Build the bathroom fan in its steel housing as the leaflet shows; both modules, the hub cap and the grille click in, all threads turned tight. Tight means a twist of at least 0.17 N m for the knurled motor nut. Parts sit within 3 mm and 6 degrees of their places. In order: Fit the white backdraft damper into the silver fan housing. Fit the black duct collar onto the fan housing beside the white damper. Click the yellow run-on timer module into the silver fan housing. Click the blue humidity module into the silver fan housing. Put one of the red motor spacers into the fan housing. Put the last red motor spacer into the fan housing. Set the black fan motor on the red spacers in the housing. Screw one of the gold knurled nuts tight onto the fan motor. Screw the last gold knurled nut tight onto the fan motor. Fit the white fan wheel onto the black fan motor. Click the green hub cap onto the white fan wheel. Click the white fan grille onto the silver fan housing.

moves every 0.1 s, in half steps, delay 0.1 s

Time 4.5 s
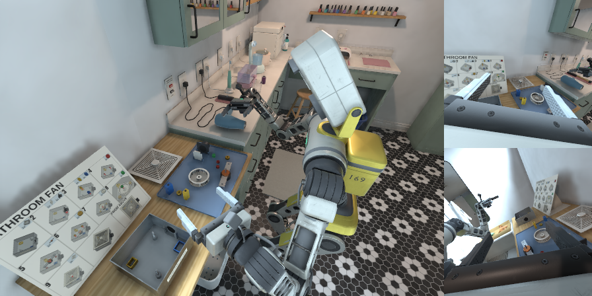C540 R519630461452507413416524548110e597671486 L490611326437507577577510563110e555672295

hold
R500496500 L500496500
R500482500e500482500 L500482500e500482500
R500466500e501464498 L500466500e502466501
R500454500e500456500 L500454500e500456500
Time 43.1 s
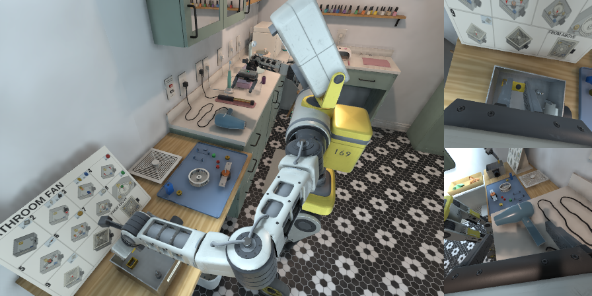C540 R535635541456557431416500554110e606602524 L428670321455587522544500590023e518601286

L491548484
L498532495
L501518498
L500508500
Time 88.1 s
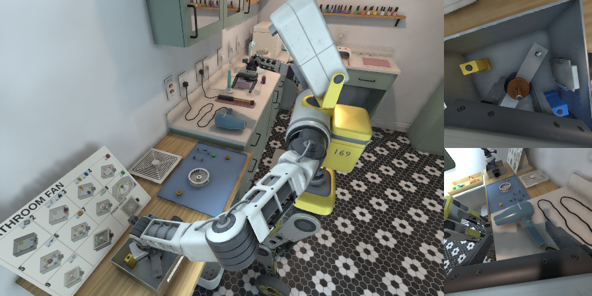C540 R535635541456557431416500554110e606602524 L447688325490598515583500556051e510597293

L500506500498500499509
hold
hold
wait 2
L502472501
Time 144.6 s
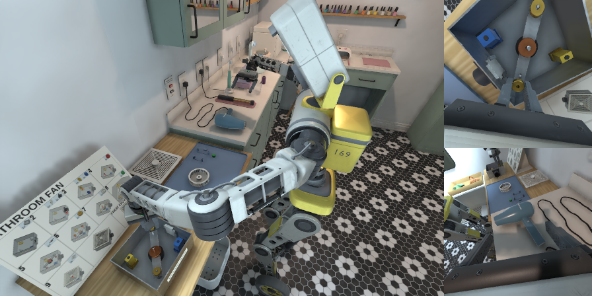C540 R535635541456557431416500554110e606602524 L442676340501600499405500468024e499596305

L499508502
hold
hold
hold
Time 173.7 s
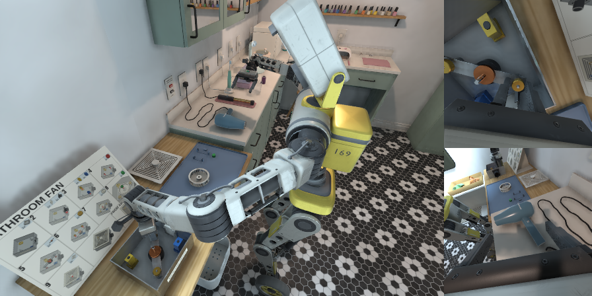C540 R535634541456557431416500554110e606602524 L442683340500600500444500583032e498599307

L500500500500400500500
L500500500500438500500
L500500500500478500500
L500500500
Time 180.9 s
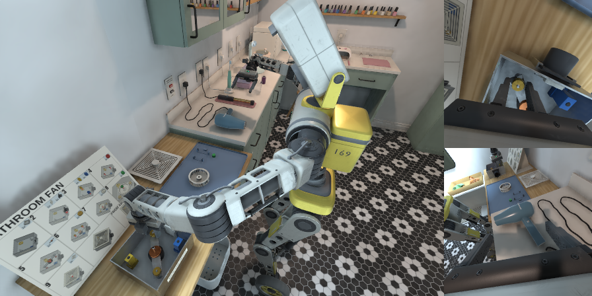C540 R535634541456557431416500554110e606602524 L441683340500600500599500486032e498600307

L501500498500400500500
L500500500500398500500
L500498500498398499500
L500500500498398499500e496494505
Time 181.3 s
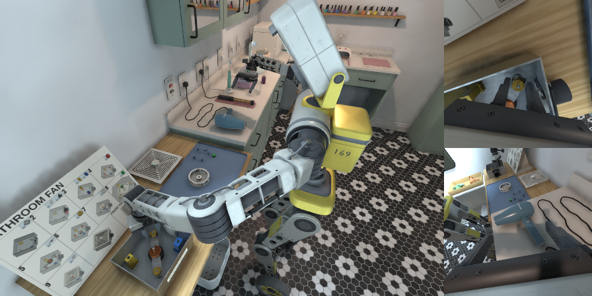C540 R535635541456557431416500554110e606602524 L441683340500600500574500567032e498600307

L500500500500398500500
L500498500500398500500
L500500500500422500500
L500500500500464500500
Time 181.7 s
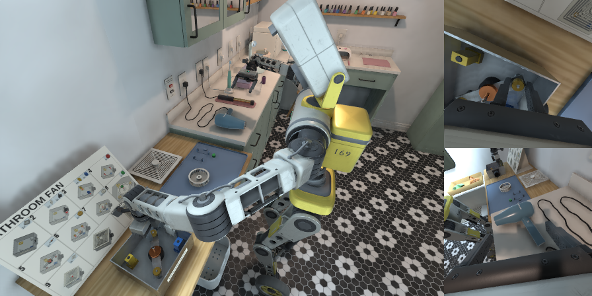C540 R535635541456557431416500554110e606602524 L441683340501600500516500599032e498599307

hold
hold
L500500500500500500493
hold
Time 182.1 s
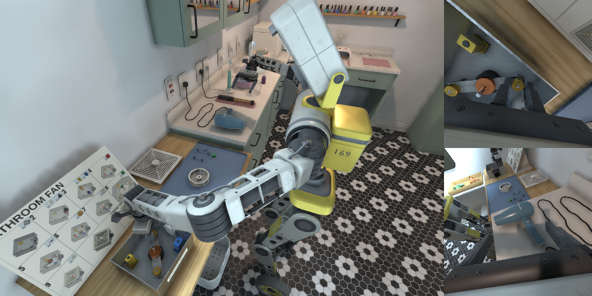C540 R535635541456557431416500554110e606602524 L441683340501600500500500600029e498599307

L500500500500500500493
hold
L500500500500500500493
L500500500500500500504
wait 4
L500500500500544500500
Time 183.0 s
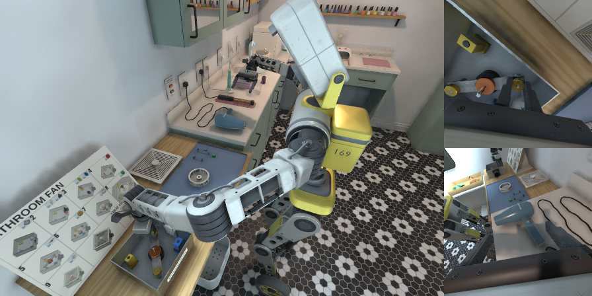C540 R535635541456557431416500554110e606602524 L441683340501600500499500600024e498599307

L500500500500582500500
L500500500500560500500
hold
hold
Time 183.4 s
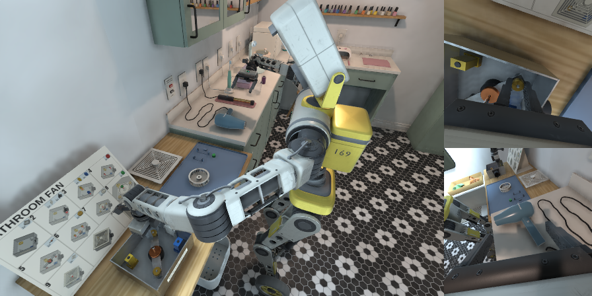C540 R535635541456557431416500554110e606602524 L441683340501600500538500593024e498600307

L500500500500502500500
hold
L500500500500508500500
L500500500500546500500
L500500500500578500500e500498500
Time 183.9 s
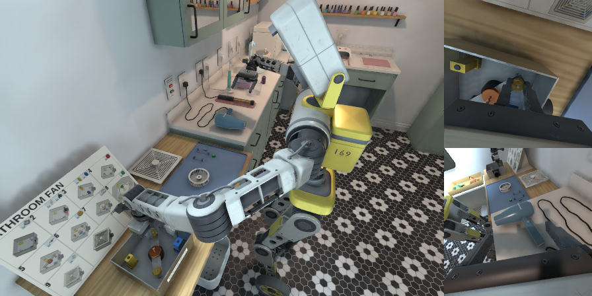C540 R535635541456557431416500554110e606602524 L441683340501600500544500590024e498600307

L500500500500558500500
hold
L500500500500504500500
hold
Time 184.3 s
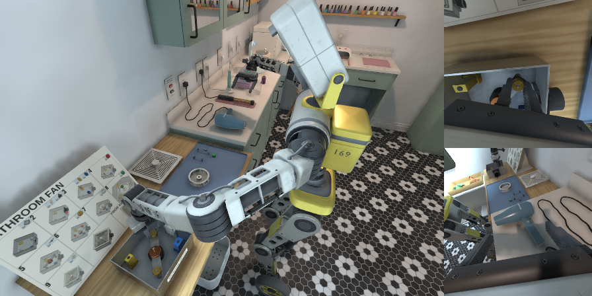C540 R535635541456557431416500554110e606602524 L441683341501600500571500570023e498600307

L500500500500508500500
L500500500500546500500
L501500498502578501500
L501500498502558501500
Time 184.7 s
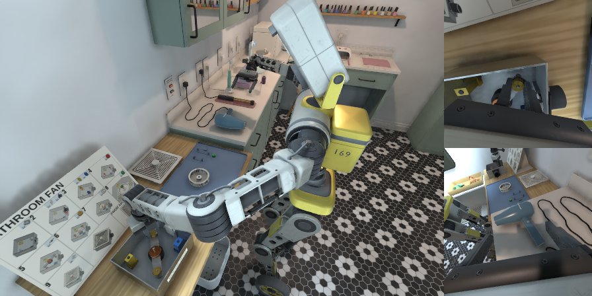C540 R535635541456557431416500554110e606602524 L441683341500600500581500559024e498600307

L498500499500522500504
hold
hold
hold
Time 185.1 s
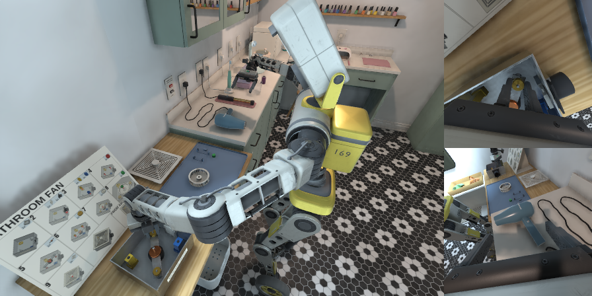C540 R535635541456557431416500554110e606602524 L442683340501600500593500536024e499600306

hold
L500500500500500500510
L500500500500500500508
L500502500
hold
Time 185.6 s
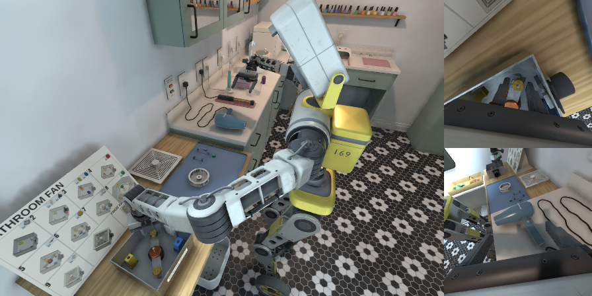C540 R535635541456557431416500554110e606602524 L442683340501600500593500536032e499600307

hold
hold
L501470503
L503442508502498501500
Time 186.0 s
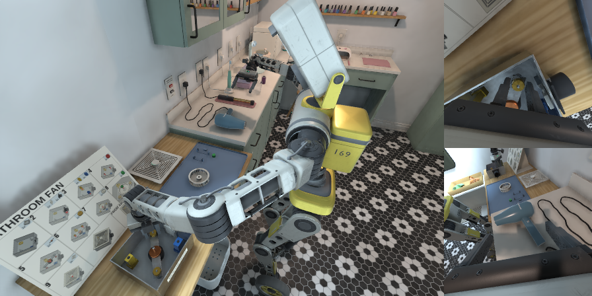C540 R535635541456557431416500554110e606602524 L442683340501600500593499536032e498600307

L516432532507490503500e512470479
L528438556515482506500e518474477
L535458576518478509500e516482481
L540480586519474512503
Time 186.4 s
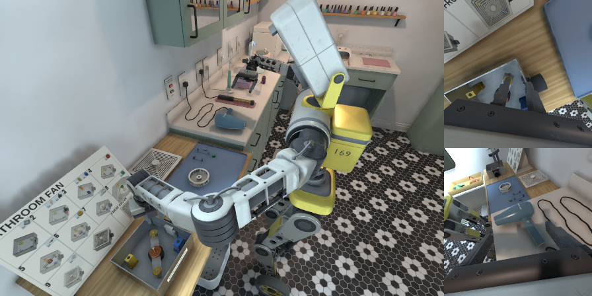C540 R535635541456557431416500554110e606602524 L447668352495599509588500547032e502594301

L540494591519472512500
L541498589521472512505
L541498589520474514500
L541498589519474516506
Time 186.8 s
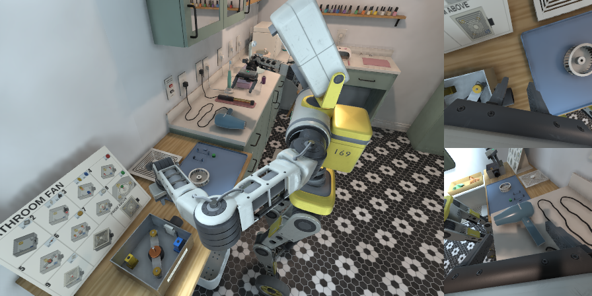C540 R535635541456557431416500554110e606602524 L456667371482596521577500564040e503595301

L538498590518472515500
L539498588517472517505
L540498586517472517500e471506542
L538498585514472518500
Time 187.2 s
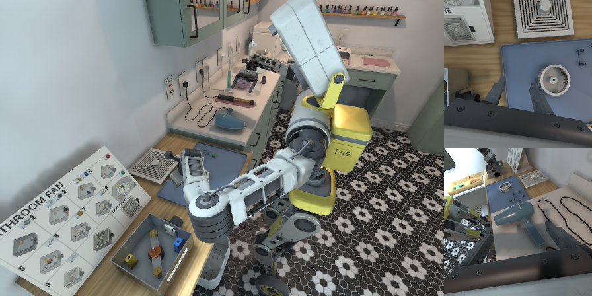C540 R535635541456557431416500554110e606602524 L464667388467590527564500577051e499596305

L538500585514472520500
L538506584514472520500
L533526575512474518500
L529544565509478516503
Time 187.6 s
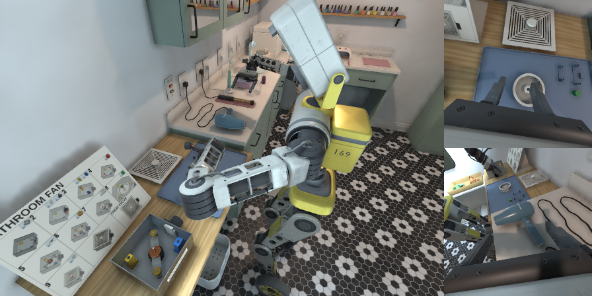C540 R535634541456557431416500554110e606602524 L473669409447580527545500589051e490605326

L518554541505486510500e492548565
L508550518502494505500e500532534
L503536503501498503500
L502520501
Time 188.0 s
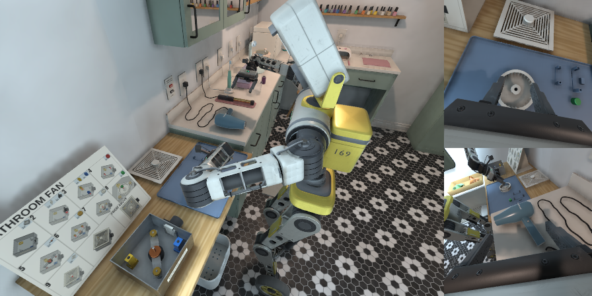C540 R535635541456557431416500554110e606602524 L476679414440576525538500592054e489613336

L500508500
hold
hold
hold
hold
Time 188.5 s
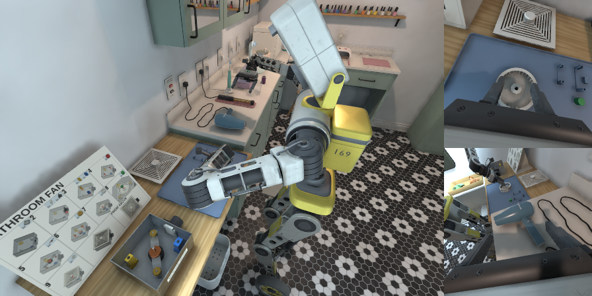C540 R535635541456557431416500554110e606602524 L476680414441576525539500592054e490614336

L499522502500500500487
L501542503
L501542503
L500530500
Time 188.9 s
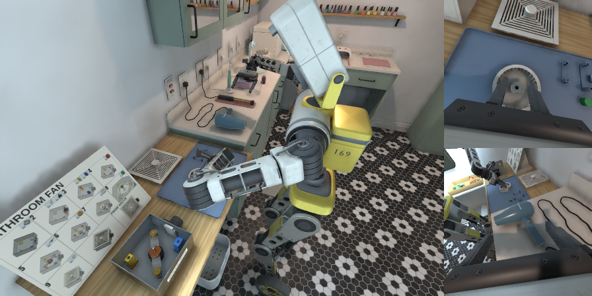C540 R535635541456557431416500554110e606602524 L476687415441577525538500592041e490618337

L500516500
hold
hold
L500500500500500500460
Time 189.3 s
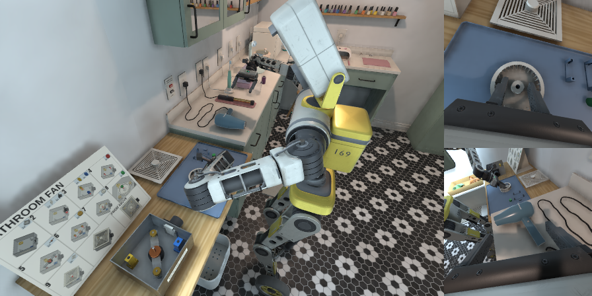C540 R535635541456557431416500554110e606602524 L476689415441576525539500592041e491619337

hold
hold
hold
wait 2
L499470497e494478493
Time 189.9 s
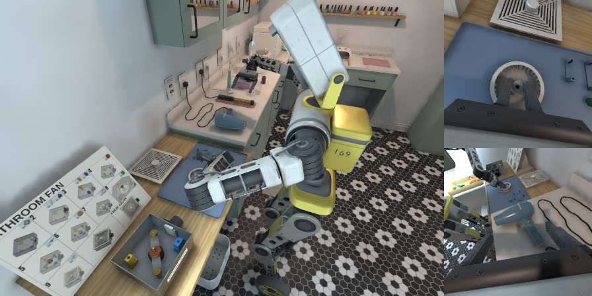C540 R535635541456557431416500554110e606602524 L476689415441576525539500592025e491619337

L497438492e491460484
L491420473501498498500e495450464
L485420451500496500500e502450441
L476436429500496500500e514454420
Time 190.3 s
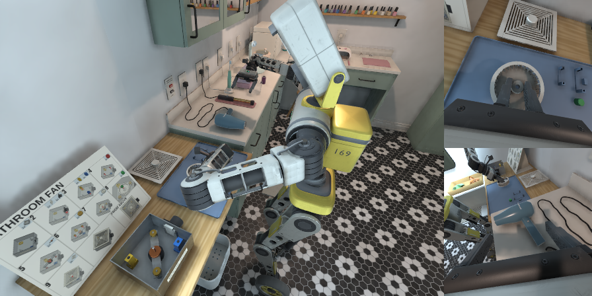C540 R535635541456557431416500554110e606602524 L475676411441577524538500593025e490612333

L470458411500494500500e527464408
L467478402500494500500e539472404
L466492399500494500500e549480405
L466496399500494500500e557482408
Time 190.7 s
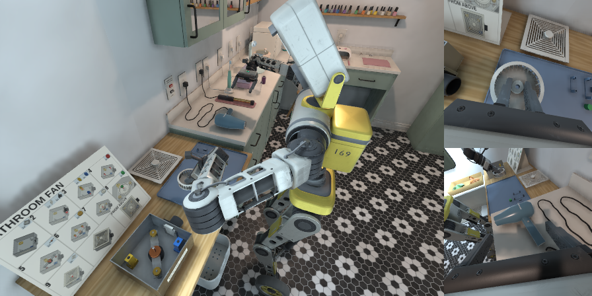C540 R535634541456557431416500554110e606602524 L467667388440577522533500594025e498602308

L467500397500492500500e562486417
L466502399500492500500e565490426
L464500398500494500500e568490434
L467500397500494500500e567488442
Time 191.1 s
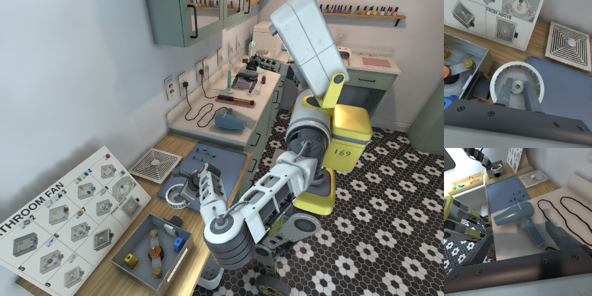C540 R535634541456557431416500554110e606602524 L460667368439577519529499596025e508600294

L467500397499492502500
L467500397499492502500
L466500399500494500500
L466502399500494500500
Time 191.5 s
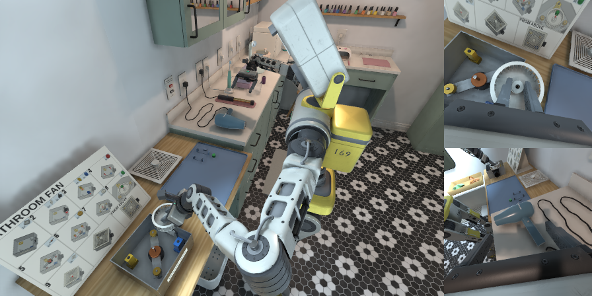C540 R535635541456557431416500554110e606602524 L452667343437576516524499597025e526598281

L467504402498494499500
L475506422498494499500
L483512444500496500500
L490514470
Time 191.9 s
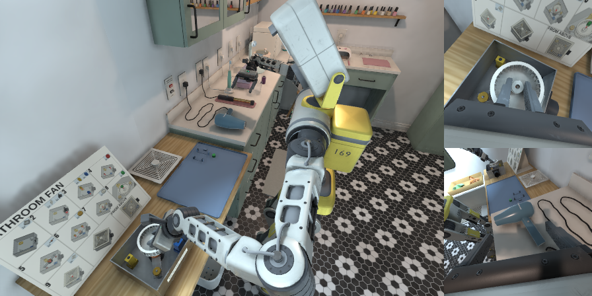C540 R535635541456557431416500554110e606602524 L446669326437577513520500598025e532597278

L497514490
hold
hold
hold
